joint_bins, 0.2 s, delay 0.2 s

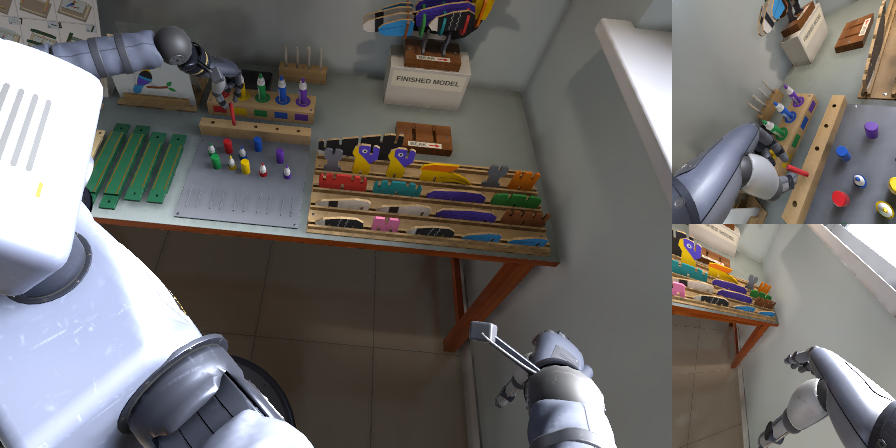R joints 2 127 -25 123 87 -20 39, 436 -427 994, 0 0 -100, 100 0 0, 96, tips 15 -12 123, 21 106 124, 4 106 125, -13 107 122, -28 104 102. L joints 43 74 -47 102 58 -58 34, 547 424 901, -1 0 -100, -100 -7 1, 8, tips 15 -31 124, 15 -63 125, 7 -44 74, -10 -40 66, -21 -39 59. Torso joints 672. Base. Camera 79 -320 1649, 44 34 -83, 69 -72 6

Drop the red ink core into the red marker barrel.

127 128 129 128 128 128 128 255 128 128 128 128 128 128 128 128 128 128 128 128 128 128 128 128 127 128 127 128 128 128 0 128 125 128 129 132 128 128 128 128 128 128 128 128 128 128 128 128 128 128
